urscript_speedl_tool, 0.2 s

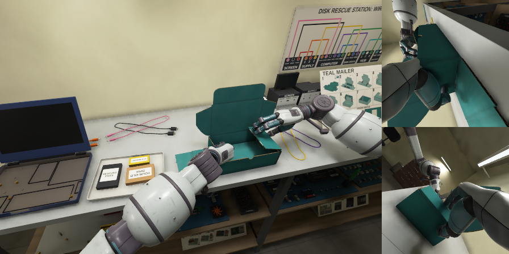R 302 497 639, -68 72 12, -70 -60 -38, 68, tips 21 13 153, 30 102 155, 6 100 155. L 87 550 604, -27 43 86, -96 -1 -29, 0, tips 25 -43 134, 28 -61 134, 8 -57 77. Base. Camera 586, -1 58 81, 100 2 0

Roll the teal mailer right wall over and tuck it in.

speedl(in_tool([0.006, 0.000, 0.019, 0.66, -0.05, -0.05]), a=5) # right
rq_move(116) # right
set_thumb([0.000, 0.000, 0.000]) # right
set_index([0.000, 0.000, 0.000]) # right
set_middle([0.000, -0.010, 0.000]) # right
speedl(in_tool([0.000, 0.000, 0.000, 0.00, 0.00, 0.00]), a=5) # left
rq_move(255) # left
set_thumb([0.000, 0.000, 0.000]) # left
set_index([0.000, 0.000, 0.000]) # left
set_middle([0.000, 0.000, 0.000]) # left
set_base([0.000, 0.000, 0.00])
